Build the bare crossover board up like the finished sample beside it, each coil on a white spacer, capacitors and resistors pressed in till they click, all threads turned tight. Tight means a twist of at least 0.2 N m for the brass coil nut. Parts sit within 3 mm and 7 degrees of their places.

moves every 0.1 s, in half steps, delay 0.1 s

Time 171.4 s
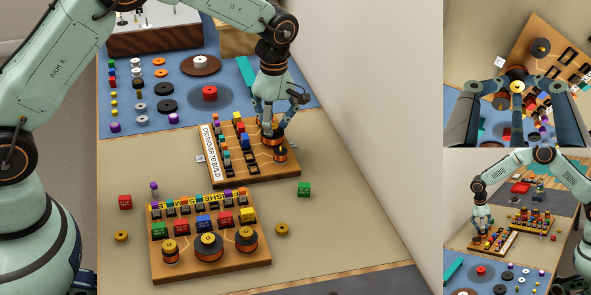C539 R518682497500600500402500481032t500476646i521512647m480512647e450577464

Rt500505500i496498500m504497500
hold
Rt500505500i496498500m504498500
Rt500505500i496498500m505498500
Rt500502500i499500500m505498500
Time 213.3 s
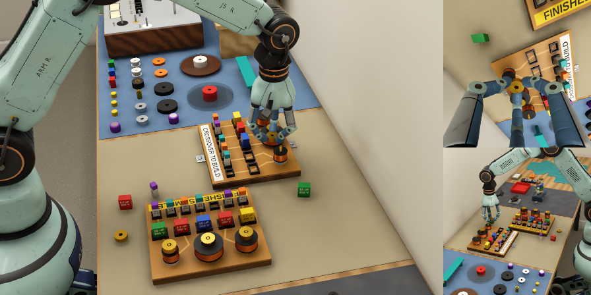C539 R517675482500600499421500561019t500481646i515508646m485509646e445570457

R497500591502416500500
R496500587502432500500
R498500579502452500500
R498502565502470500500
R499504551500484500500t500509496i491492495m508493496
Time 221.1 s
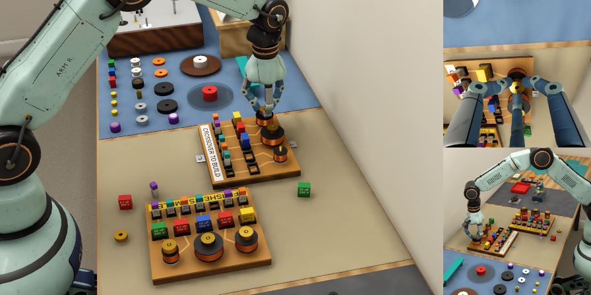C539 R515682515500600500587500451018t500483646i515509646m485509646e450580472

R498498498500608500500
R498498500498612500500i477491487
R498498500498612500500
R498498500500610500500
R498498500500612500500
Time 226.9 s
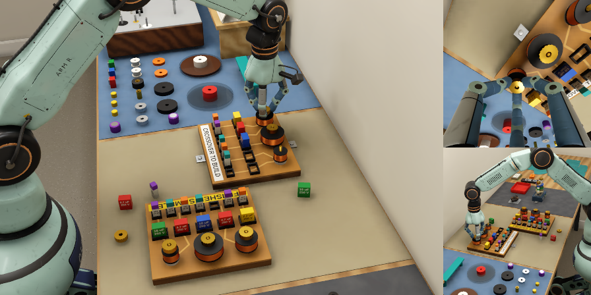C539 R515682515501600500404501471019t500482646i515508646m485509646e450580472

R500500500500594500500i485492492
R500500500500608500500t500512495i484492491m516491491
R500500498500610500500t500514493i482490489m518490489
R500500498500610500500t500515493i480489488m520489488
R498500500500610500500t500516492i480489487m521488487
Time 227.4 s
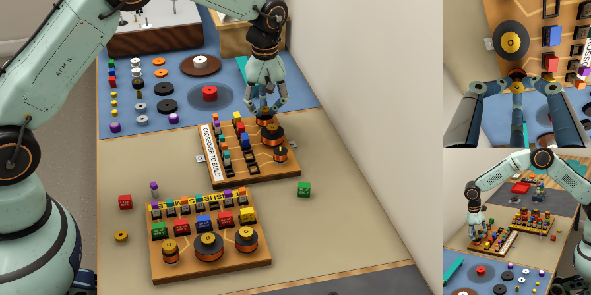C539 R515682515501600501422500563019t500482646i515509646m485509646e450580472

R498498500500608500500
R498498500500610502500
R500498500500610502500
R500498500498610500500m522490487
R498498500498610500500
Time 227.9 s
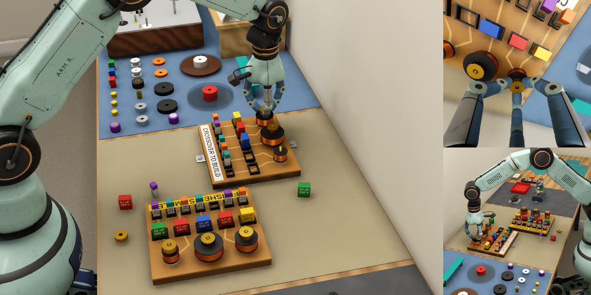C539 R515682515500600501503499600019t500482646i514509646m485508646e450580472

R498498500500610500500
R498498500500610500500
R498498500500610500500
R498498500500610500500
R498498500500608500500
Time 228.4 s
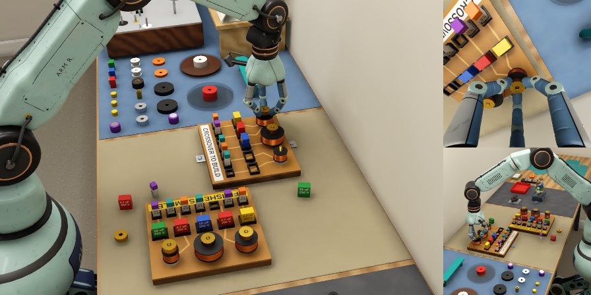C539 R515682515500600500587500549019t500483646i515509646m485509646e450580472

R500498500500610500500
R500498500500608500500
R500498500500608500500
R500498500500610500500
R500498500500610500500
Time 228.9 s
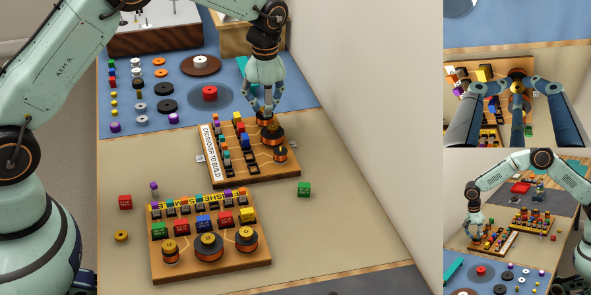C539 R515682515500600500587500451019t500483646i515509646m485510646e450580472

R500498500498610500500
R500498500498608500500
R500498500500608500500
R500498500500610498500
R500498500500608500500i478489487
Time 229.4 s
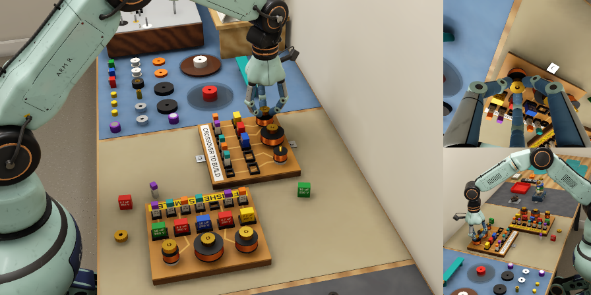C539 R515682515500600500502500400019t500483646i515509646m486509646e450580472

R500498500500610500500
R500498498498592500500
R498498498498552500500
R500498498500516500500
hold
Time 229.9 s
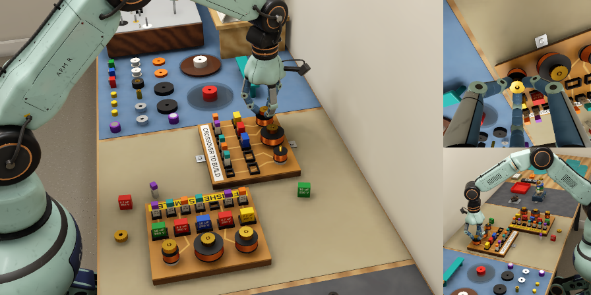C539 R515682515500600500434500425019t500482646i515509646m485509646e450580472

hold
R498498500500496500500t500509496i487494493m514493493
R498500500500484500500t500502499i498499499m502499499
R498500498500448500500t500498500i501501500m498501500
R500500498500412500500t500497500i503502500m497502500
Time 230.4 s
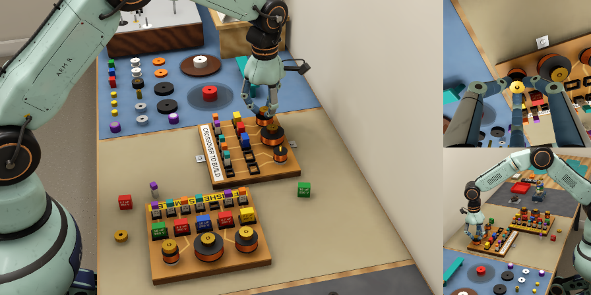C539 R515682515500600500448501414022t500481646i516510646m484509647e450580472

R500500500500394500500t500497500i503501500m497502500
R500500500500392500500m498502500
R500500500500390500500
R500500500502390500500t500499500i502501500m498501500
R500500500502392502500t500499500
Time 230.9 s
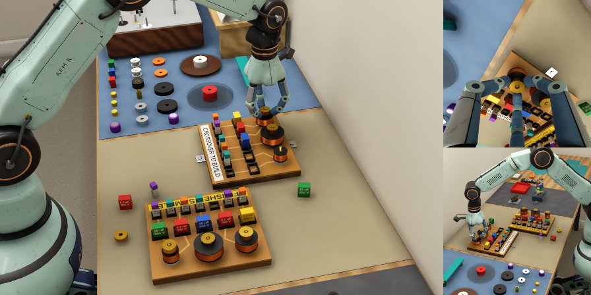C539 R515682515501600500536500407028t500478646i519511646m481512647e450580472

R500500500500392500500t500499500
R500500500500390500500
R500500500500390500500t500499500
R500500500500392500500
R500500500500392500500
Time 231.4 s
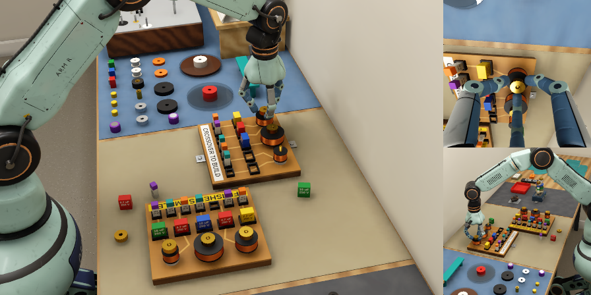C539 R515682515500600500598500482031t500476646i520512646m480512647e450580472

R500500500500392500500
R500500500502390502500
R500500500502392502500
R500500500500390500500
R500500500500392500500
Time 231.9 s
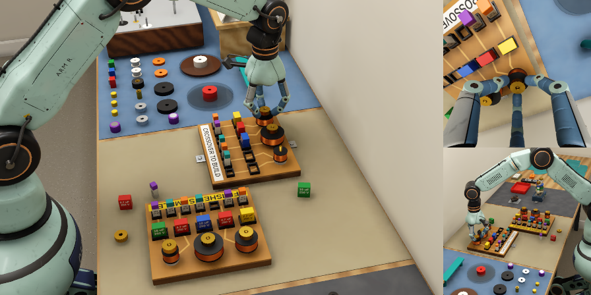C539 R515682515500600500559500581031t500476646i520512646m480512647e450580472

R500500500500392500500
R500500500500392500500
R500500500500392500500
R500500500502392500500
R500500500502392500500
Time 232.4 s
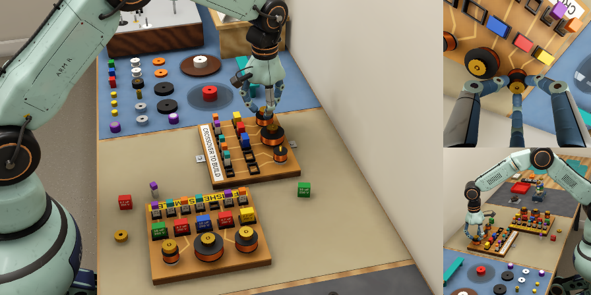C539 R515682515500600500471500596031t500476646i520512646m480512647e450580472

R500500500500394500500
R500500500500390500500
R500500500500390500500
R500500500500390500500
R500500500500390500500
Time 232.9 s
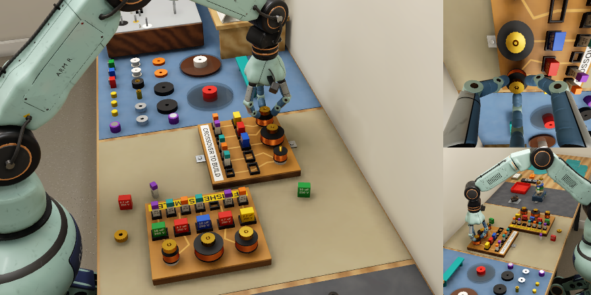C539 R515682515500600500403500526031t500476646i520512646m480512647e450580472

R500500500502398500500
R500500500502438500500
R500500500500478500500
hold
hold
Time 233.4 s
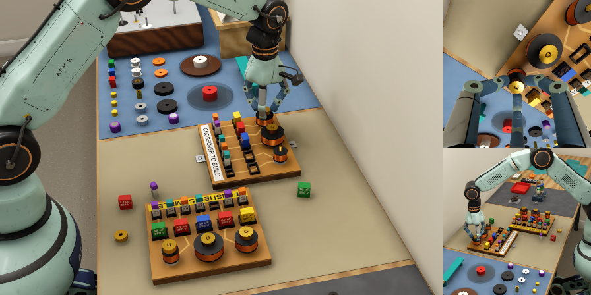C539 R515682515500600500406500467031t500476646i520512646m480512647e450580472

Rt500504500i496498500m504497500
hold
Rt500504500i496498500m504497500
Rt500504500i496497500m505498500
Rt500502500i496497500m502499500
Rt500501500i499499500m502499499
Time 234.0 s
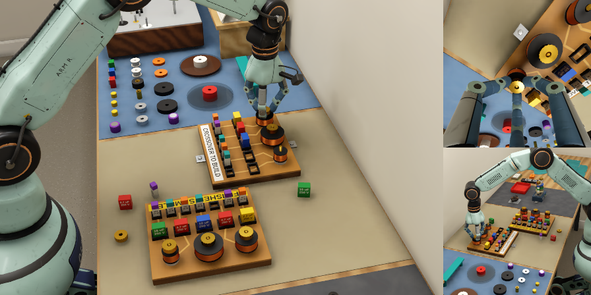C539 R515682515500600500406500467022t500481647i516510647m484510647e450580472

Rt500507497i492495496m509494495
Rt500513494i485491491m517490490
R500500500500508500500
R500500500500546500500m515491492
R500500500500586500500
R500500500500604500500t500512494i485491491m515490491
R500500500498610500500t500513494i484491491m516489491
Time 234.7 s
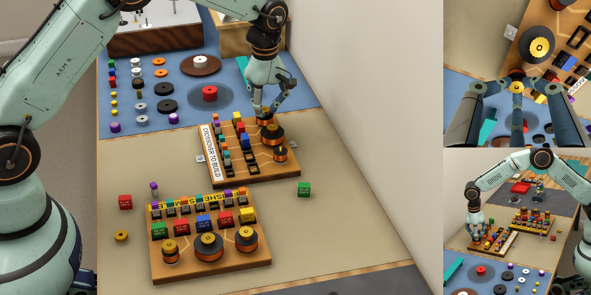C539 R515682515500600500400500499019t500482646i515509646m485509646e450580472

R500500500498610500500t500515493i482490489m518488489
R500500498500612500500t500516492i481488488m520487488
R500498498500610500500
R500498498498610500500m520486487
R500500498498610500500
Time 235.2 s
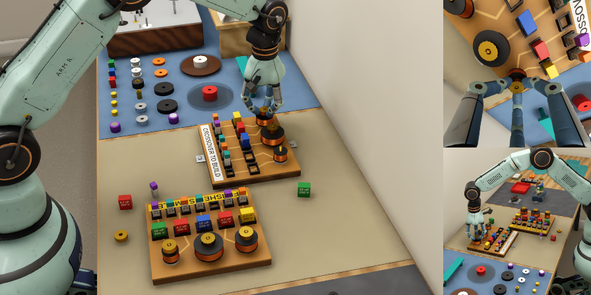C539 R515682515500600501448500586018t500482646i514509646m485509646e450580472

R498498498500608500500
R498498498500608500500
R498498498500610500500
R498498498500610500500
R498498498500610500500
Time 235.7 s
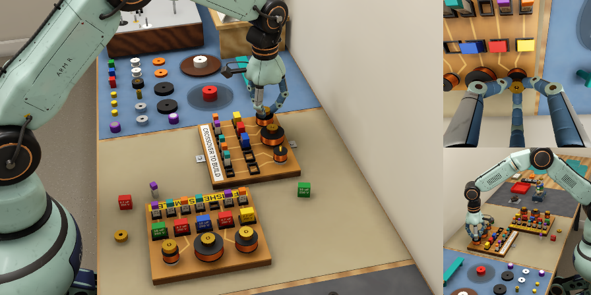C539 R515682515501600500547499588018t500482646i514509646m485509646e450580472

R498498498500610502500
R498498498500610502500
R496498499498610500500
R496498499498608500500
R496498499500608500500
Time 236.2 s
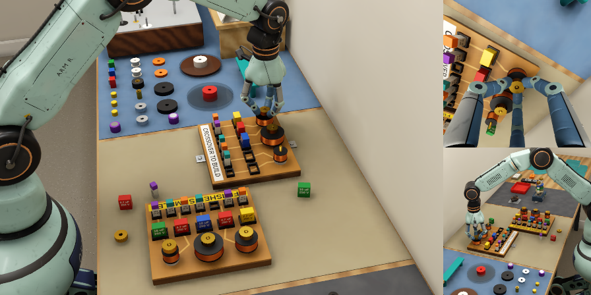C539 R515682515500600500600500505018t500482646i514509646m486509646e450580472

R498498500500610500500m519485487
R498498500500610500500
R498498500500610500500
R498498500500610500500
R498498502500608500500
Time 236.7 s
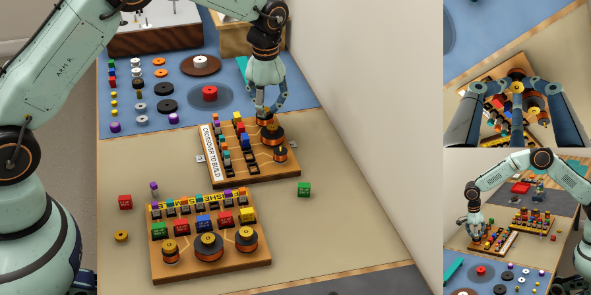C539 R515682515500600500556500417018t500482646i514509646m486509646e450580472

R498498502500612500500
R498498502498610500500
R498498502498608500500
R500498502500604500500
R500498500500564500500
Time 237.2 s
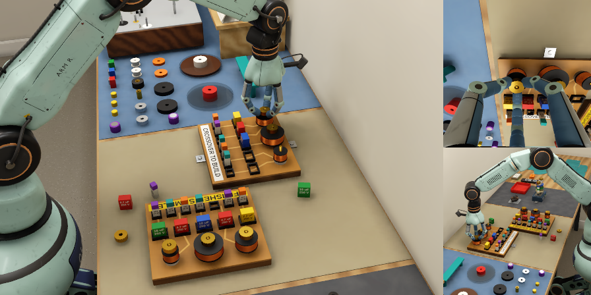C539 R515682515500600500458500409018t500482646i514509646m486509646e450580472

hold
Ri482487488m518485488
R500498502500500500500
hold
Rt500512494i486490491m514489491
R500498500500496500500t500504498i495496497m505496497
R500500500500486500500t500499500i501500500m499500500
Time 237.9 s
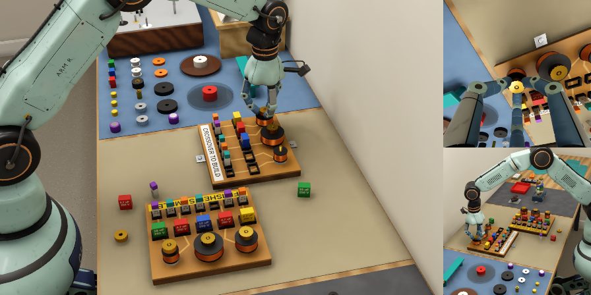C539 R515682515500600500434500425018t500482646i514509646m485508646e450580472

R500500502500450500500t500497500i503502500m497502500
R500500502500412500500t500496500i503502500m497502500
R500500500502394500500
R500500500502390500500t500499500
R500500500500390500500i502500500m498501500
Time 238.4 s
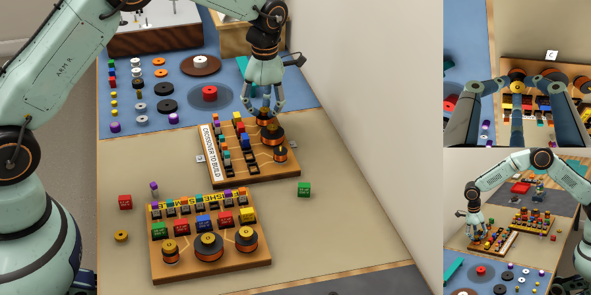C539 R515682515500600500484500401027t500477646i518511646m482510646e450580472

R500500500500392500500m498501500
R500500500502392500500t500499500
R500500498502392500500
R500500500500392500500i501501500
R500500500500392500500
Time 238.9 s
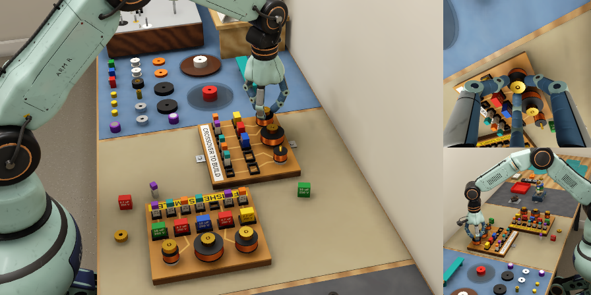C539 R515682515500600501577500436030t500476646i520511646m480512647e450580472

R500500500500390500500
R500500500500394500500
R500500500500394500500
R500500500500390500500
R500500500500390500500
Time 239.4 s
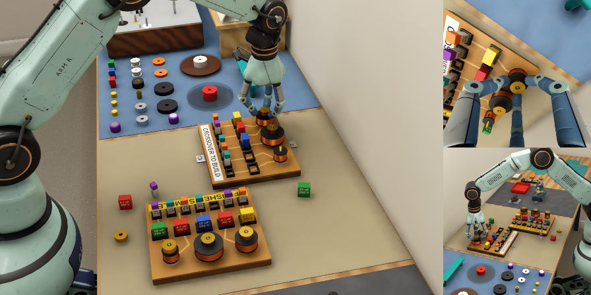C539 R515682515501600500595499531031t500476646i520512646m480512647e450580472

R500500500500390502500
R500500500500392502500
R500500500502394500500
R500500500502394500500
R500500500500390500500
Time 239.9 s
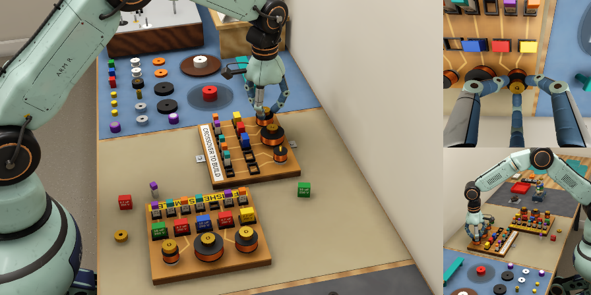C539 R515682515500600501523499597031t500476646i520512646m480512647e450580472

R500502500500390500500
R500500500500390500500
R500500500500392500500
R500500500500390500500
R500500500502392500500
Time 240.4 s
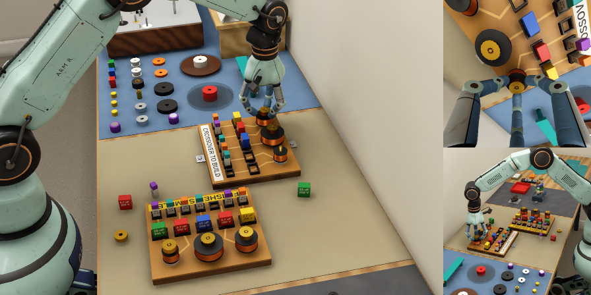C539 R515682515500600500428500570031t500476646i520512646m480512647e450580472

R500500500502394500500
R500500500500394500500
R500500500500400500500
R500500500500438500500
R500500500500476500500
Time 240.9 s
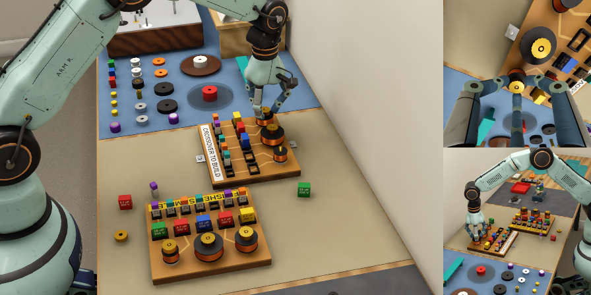C539 R515682515500600500403500478031t500476646i520512646m480512647e450580472

hold
hold
Rt500505500i496497500m504498500
Rt500510500i492495500
Rt500504500i496497500m504498500
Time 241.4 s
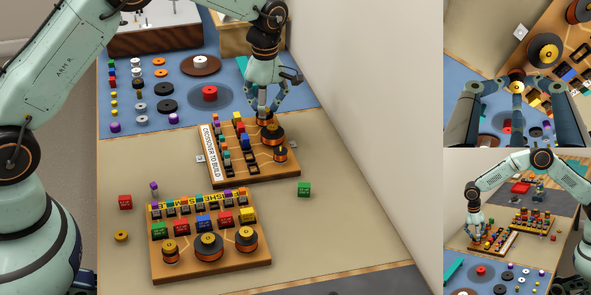C539 R515682515500600500405500467027t500479646i519511646m481511647e450580472

Rt500499500m504497500
Ri500500499m504497500
Rt500506498i493496497m505497497
Rt500517493i482489490m516491490
Rt500521490i475486485m522488485
R500500500500508500500i477486485
